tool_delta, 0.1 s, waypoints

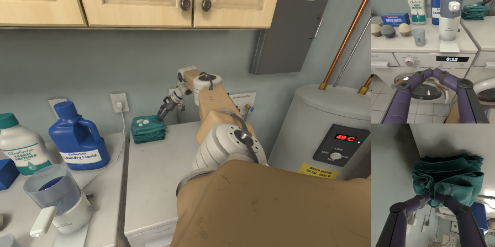R -152 399 718, -66 75 9, 8 19 -98, 2, tips 0 -11 145, 0 8 144. L -313 439 -39, -32 41 85, 93 0 36, 0, tips 0 7 145, 0 -7 147. Base. Head -75 32. Camera 500, 0 52 85, 100 0 0

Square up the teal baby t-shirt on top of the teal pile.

R500500503500500500498t500513494i500486493 L500499501501500500500t500497499i500504498 B500500500 E501500
